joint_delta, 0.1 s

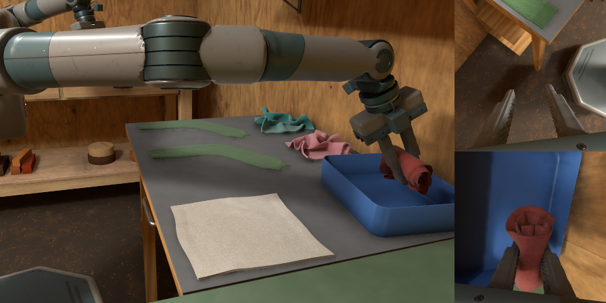R joints 105 59 -113 54 -86 57 -74, 771 -700 895, 48 -16 -86, 81 -29 51, 29. L joints 112 81 -88 134 109 -84 1, 421 334 971, 19 -28 -94, -82 -57 0, 48. Torso joints 567. Base. Camera 76 -1135 1203, 48 80 -35, 86 -51 3

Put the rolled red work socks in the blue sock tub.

R447462517411533473450499 B500500500
